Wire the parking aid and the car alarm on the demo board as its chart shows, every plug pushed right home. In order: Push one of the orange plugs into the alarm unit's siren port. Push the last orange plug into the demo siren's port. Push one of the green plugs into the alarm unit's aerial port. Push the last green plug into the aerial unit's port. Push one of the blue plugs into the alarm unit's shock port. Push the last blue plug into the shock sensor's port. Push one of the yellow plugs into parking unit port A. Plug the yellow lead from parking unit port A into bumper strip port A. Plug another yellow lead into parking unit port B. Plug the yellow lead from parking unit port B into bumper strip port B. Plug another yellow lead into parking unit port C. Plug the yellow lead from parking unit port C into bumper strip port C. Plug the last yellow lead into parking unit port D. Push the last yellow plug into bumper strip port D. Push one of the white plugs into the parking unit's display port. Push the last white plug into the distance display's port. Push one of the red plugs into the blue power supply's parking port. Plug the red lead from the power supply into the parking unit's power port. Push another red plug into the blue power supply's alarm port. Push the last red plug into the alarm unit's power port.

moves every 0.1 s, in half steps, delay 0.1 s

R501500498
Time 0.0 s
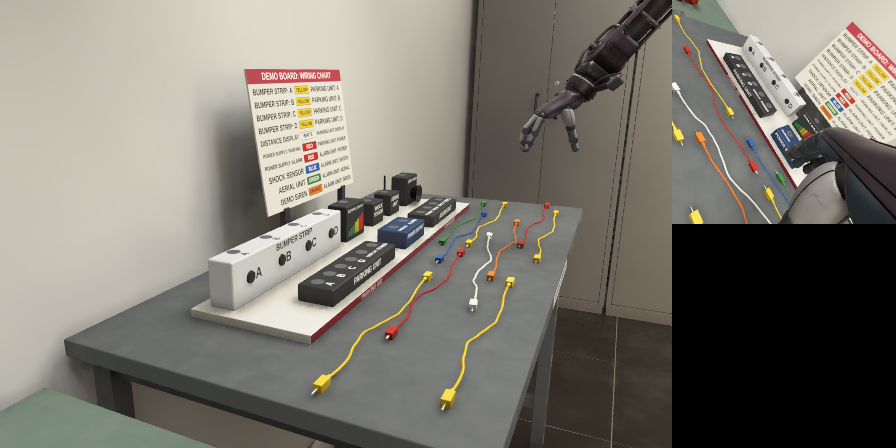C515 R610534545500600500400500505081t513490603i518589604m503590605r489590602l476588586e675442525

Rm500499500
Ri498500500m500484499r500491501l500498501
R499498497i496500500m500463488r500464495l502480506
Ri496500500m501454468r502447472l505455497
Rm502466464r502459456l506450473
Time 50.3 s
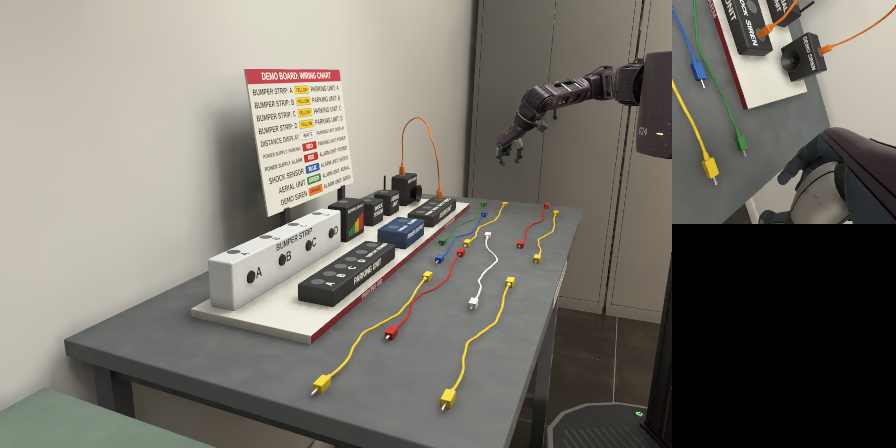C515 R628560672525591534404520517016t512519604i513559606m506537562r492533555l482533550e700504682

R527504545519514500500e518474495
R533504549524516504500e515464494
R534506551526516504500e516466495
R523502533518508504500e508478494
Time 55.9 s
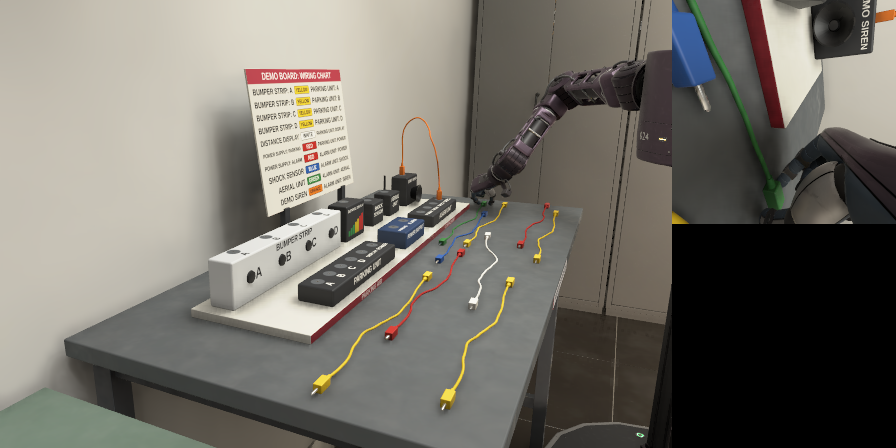C515 R610591671531576557411503545012t512522605i513555606m506537562r492533555l482533550e661509658

Rt500506500i501494500
Rt500505500i501494500
Rt500502500i500497500
Rt501506498i501494498l500500499
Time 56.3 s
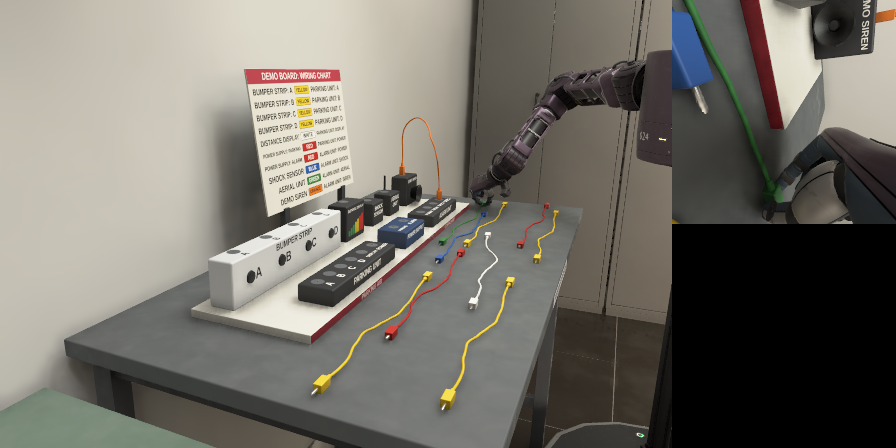C515 R610591671531576557411503545004t512526605i513550606m506537562r492533555l482533550e661509658

Rt501511497i502489496m500500498r500500498l500500498
Rt501513495i502487494m500500497
Ri502488495r500500497l501500498
R499488497t501514495i502487495m500500497l501500498
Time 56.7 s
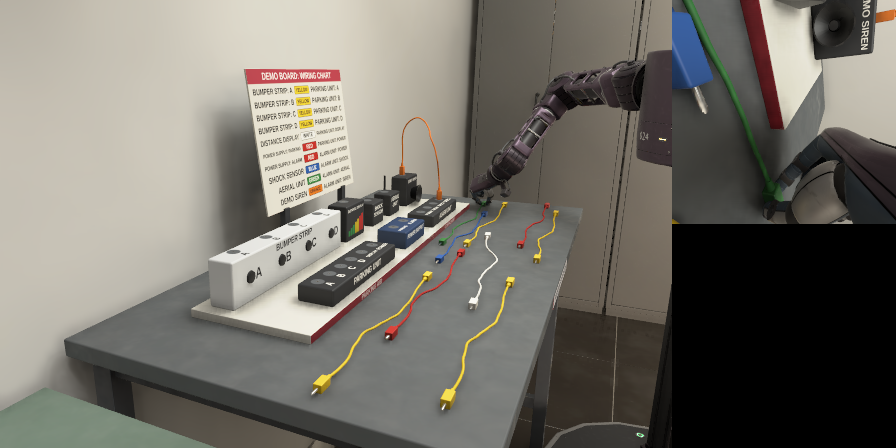C515 R610591671531576557411503545003t512527605i513548606m506537560r492533554l482533549e661509658

R498468499r500500498
R498442499495500503500t502513496m500500497r500500498l500500498
R499418496482500509500
R498408480475500513500m500500498r500500498l500500498e578472505
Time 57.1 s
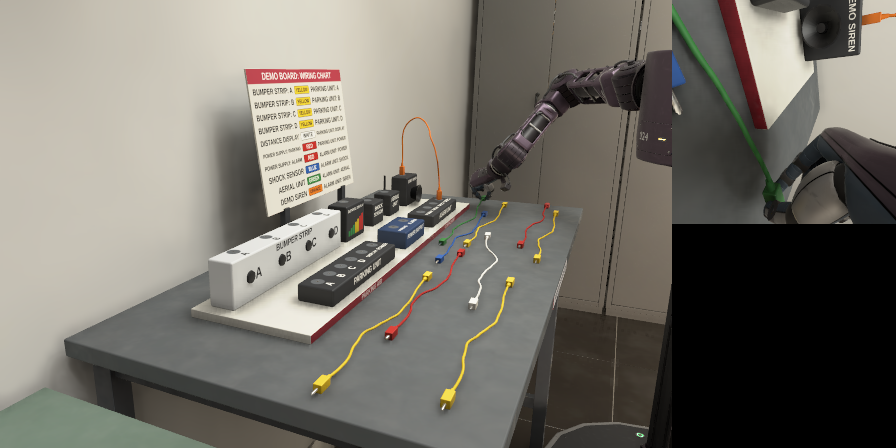C515 R610585671530577556410503544002t512528604i513548605m506537557r492533551l482533546e665506659

R493410456472500514500m500500498r500500498
R489426431470500515500
R486442415470500515500m500500498r500501498l500501499
R482454406470502515500
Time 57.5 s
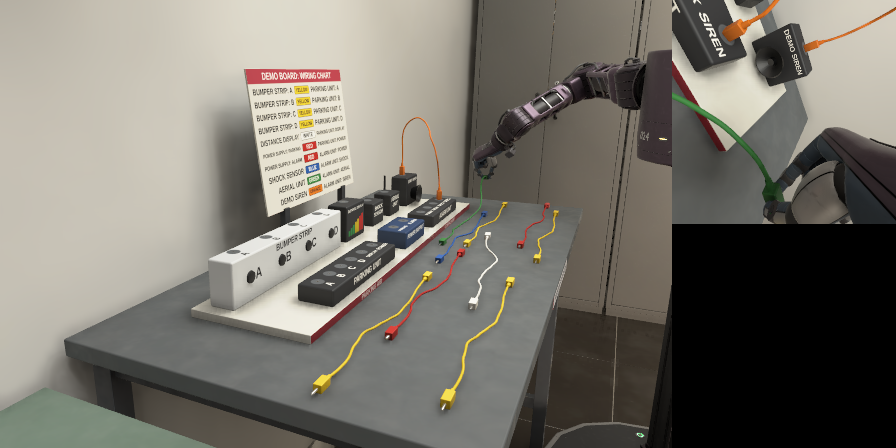C515 R608568663522589540410503544002t512528604i513548605m506537554r492533549l482533545e678502659

R480462401470502515500
R483472410471500512500
R486478428472498503500r499501499l500501499
R489482444473500498500
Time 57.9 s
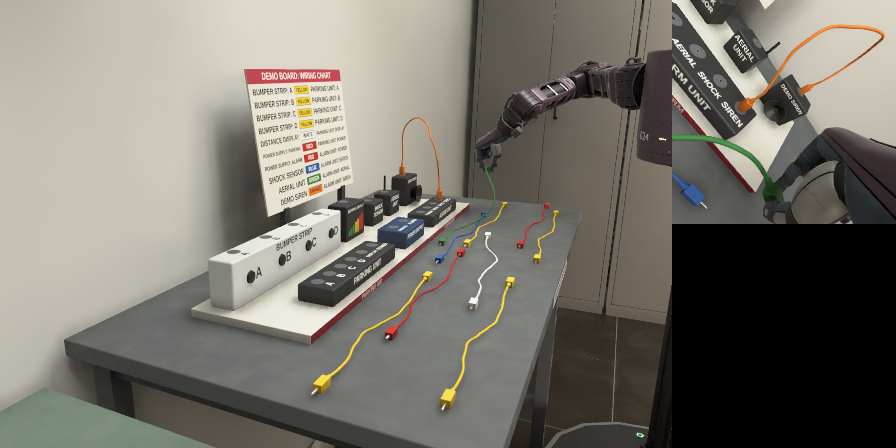C515 R605560644512597520410502544002t512528604i513548605m506537553r492534548l482534544e677502659

R489484450475500498500
R488482441473500498500
R483476423465498497500r500502500
R481472416463498496500
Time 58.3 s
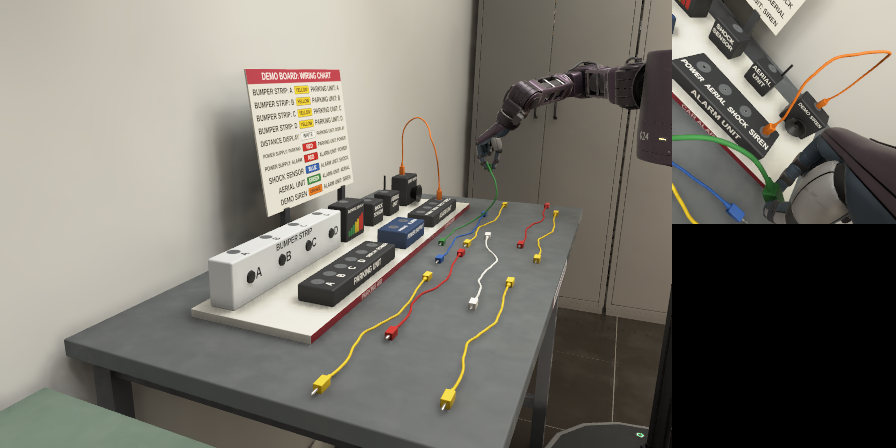C515 R603557634513599504410510543002t512528604i513548605m506537553r491535547l482535543e674502659

R483476423468498496500
R489484444478498497500
R495490471
hold
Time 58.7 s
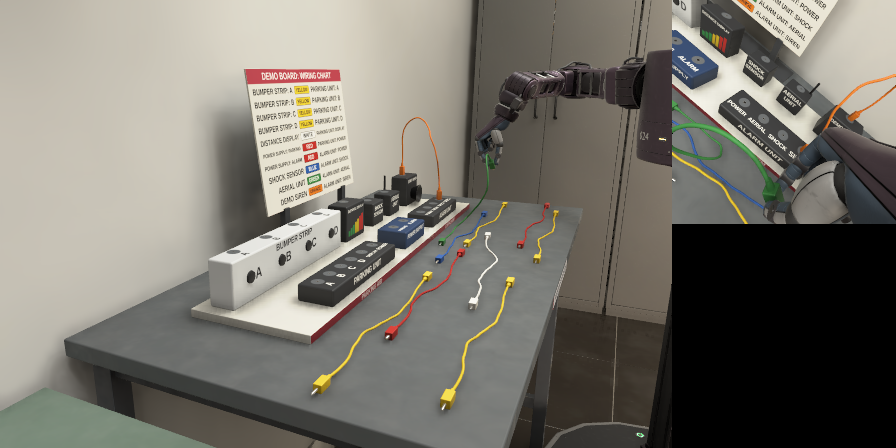C515 R599552616516597480410522537002t512528604i513548605m506537553r491536547l482535543e667503659

hold
hold
hold
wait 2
B498497500
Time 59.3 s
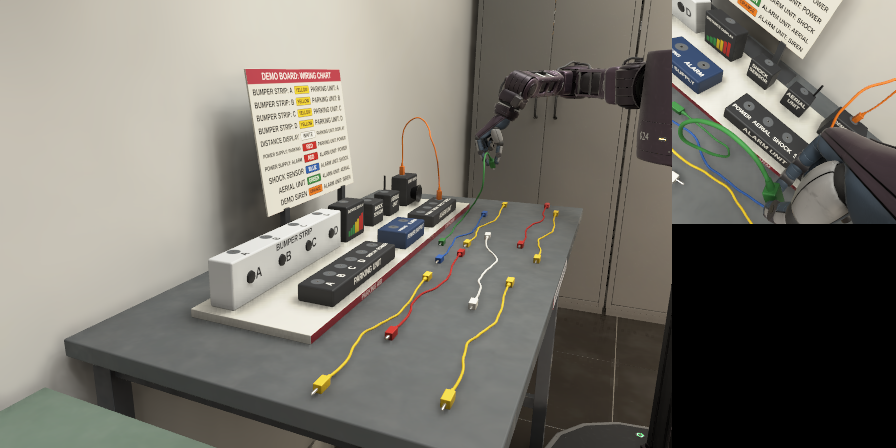C515 R599551615516597479410523537002t512528604i513548605m506537553r491537547l482535543e666503659

B493488500
B489480500
B488479500
B493488500
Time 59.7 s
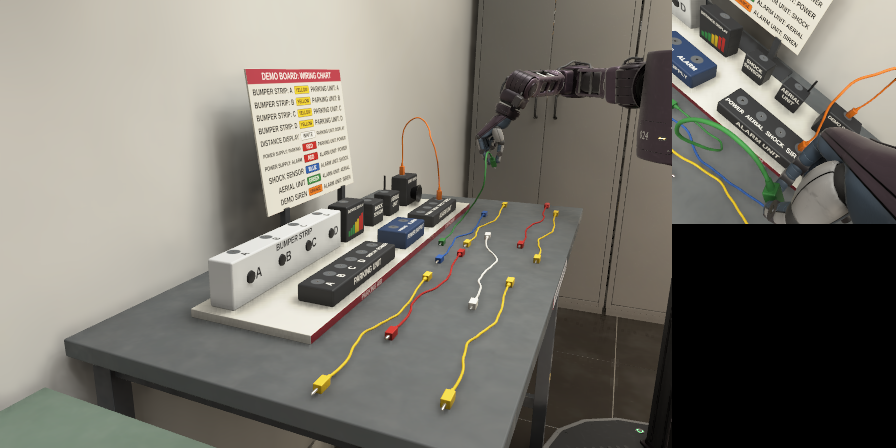C515 R602552621516597479410523537002t512528604i513548605m506537553r491537547l482535543e669503664

hold
hold
hold
hold
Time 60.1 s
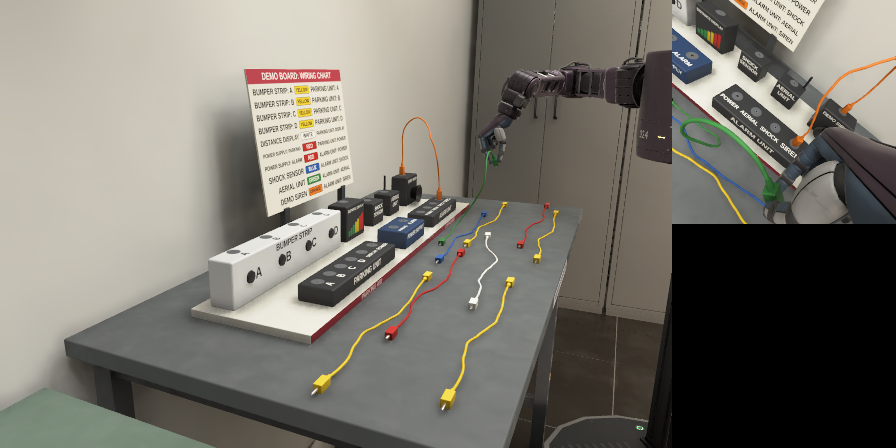C515 R603551623516597479410523537002t512528604i513548605m506537553r491537547l482535543e670503667

hold
hold
hold
hold
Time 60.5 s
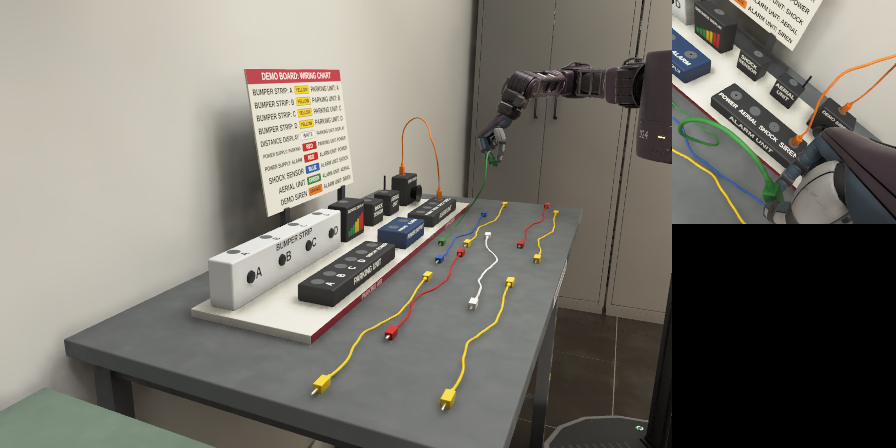C515 R603552623516596479410523537002t512528604i513548605m506537553r491537547l482535543e670503667

hold
hold
R486500498499502508500
R474502496496506518500
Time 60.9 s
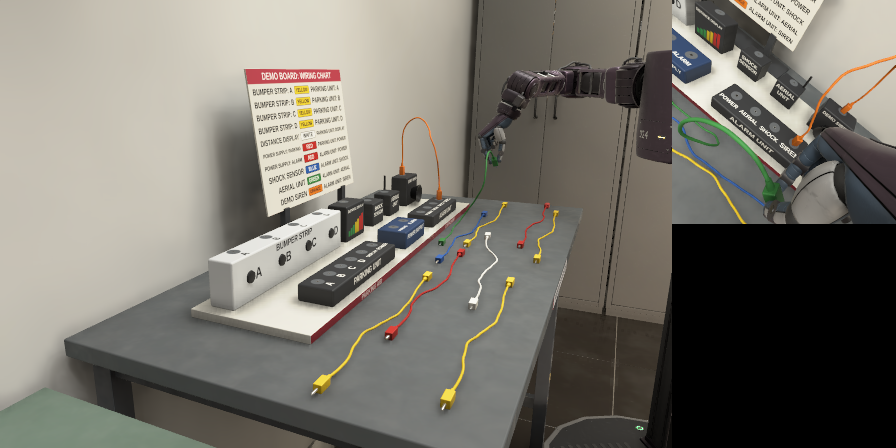C515 R603551623515597479410522537002t512528604i513548605m506537553r491537547l482535543e670503667

R468504496495508522500
R468504496495508522500
R465504497493506521500
R463506496492506518500
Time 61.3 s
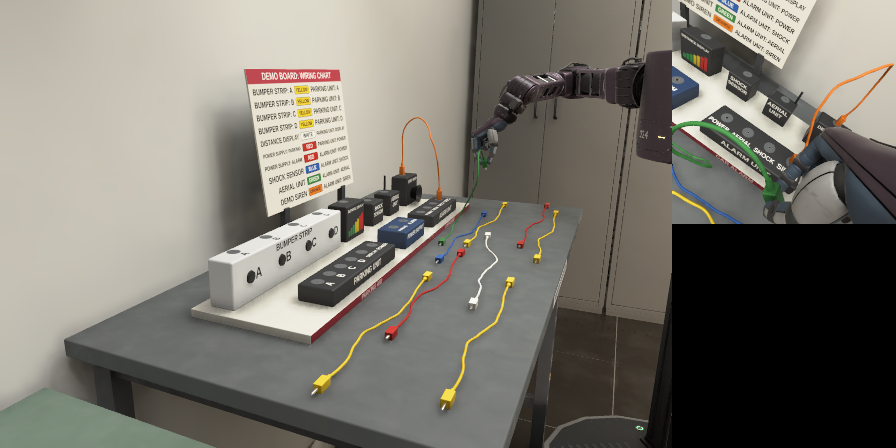C515 R596552623502597476409512540002t512528604i513548605m506537553r491537547l482535543e670503667

R461506496492506518500
R459506495489504520500
R447506495479504518500
R432508497471502518500
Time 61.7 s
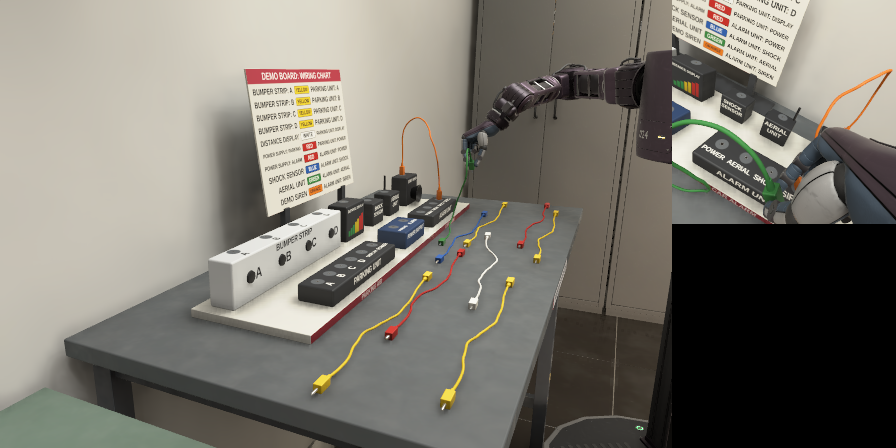C515 R587554622486594468410502543002t512528604i513548605m506537553r491537547l482535543e668504667

R423512498467500517500
R423516498467500517500
R423518496467502519500
R425524497467502519500
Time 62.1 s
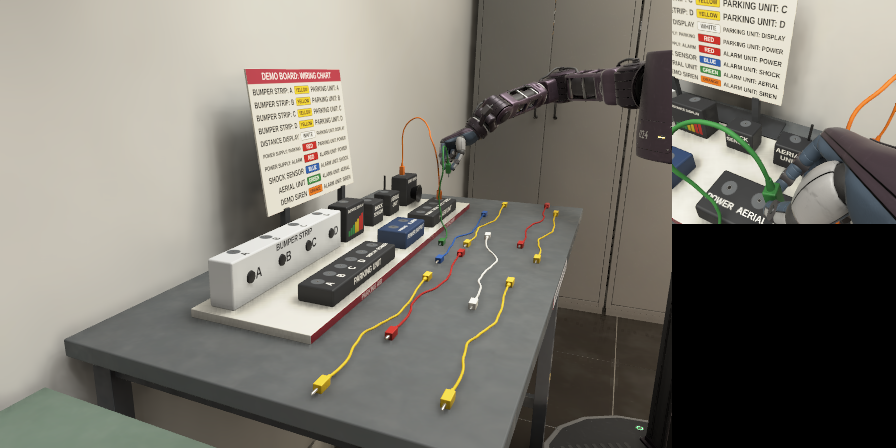C515 R571556621476582448410501543002t512528604i513548605m506537553r491537547l482535543e661505666

R434536497468502519500
R446548499471502518500
R469550498480500510500
R486544498490500505500
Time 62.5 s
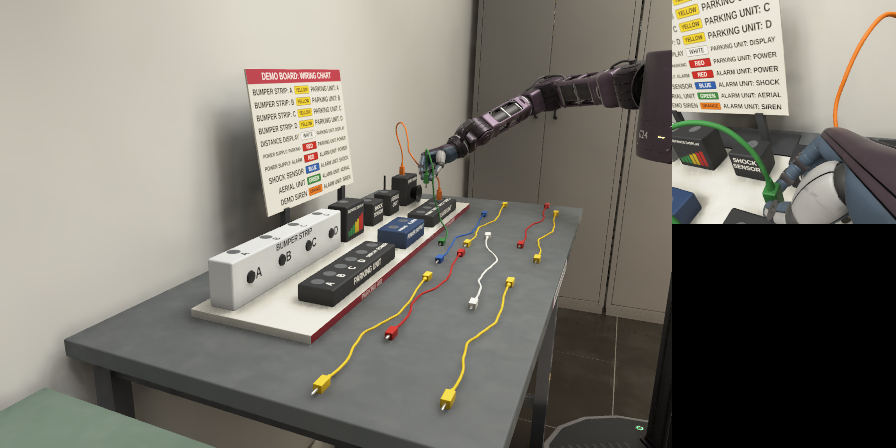C515 R558564620467565432410500544002t512528604i513548605m506537553r491537547l482535543e652510663

R494524498
hold
R500500500
hold
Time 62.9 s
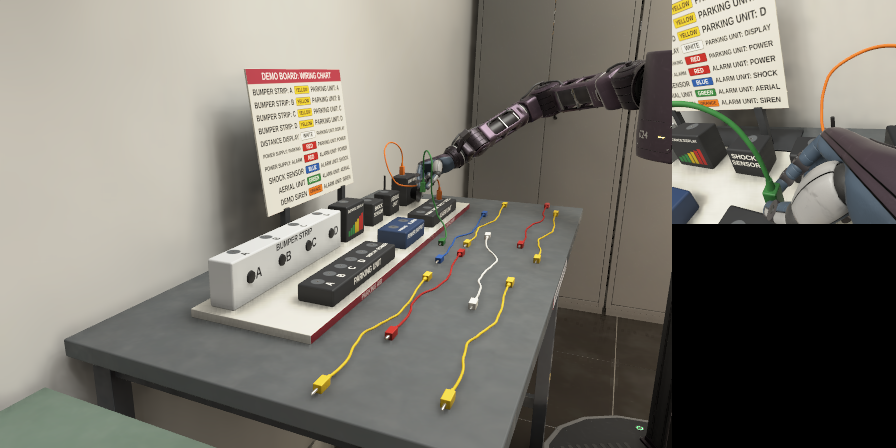C515 R556568620466563430410500544002t512528604i513548605m506537553r491537547l482535543e649515662

hold
hold
hold
hold
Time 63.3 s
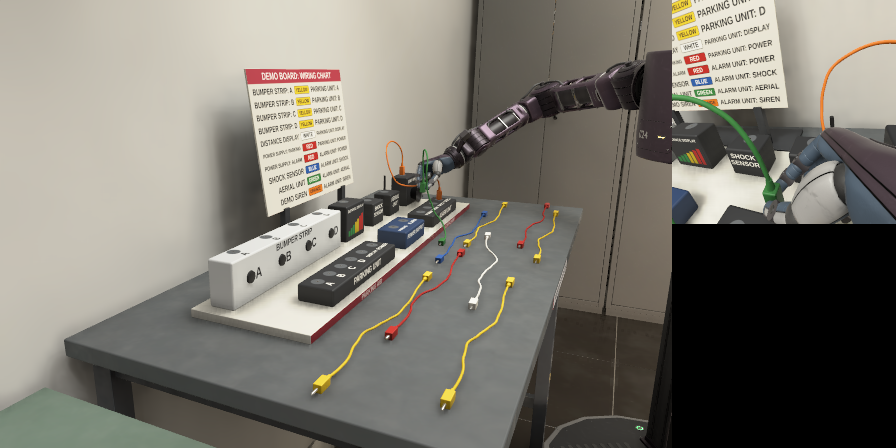C515 R556568620466563430410500544002t512528604i513548605m506537553r491537547l482535543e650515662

hold
R503502497
R506504494
R508506494502500501500
R508508494
R508508494503500499500
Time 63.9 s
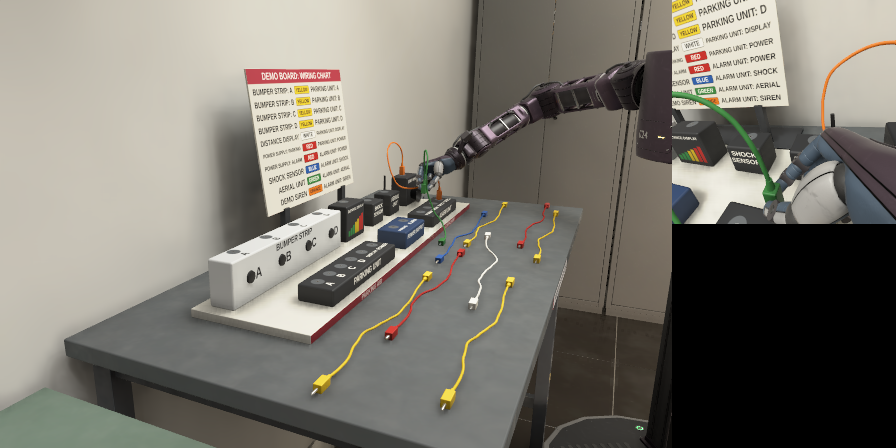C515 R557569620466563431410499544002t512528604i513548605m506537553r491537547l482535543e650516662

R508508494
R508506494
R508508494
R506510496
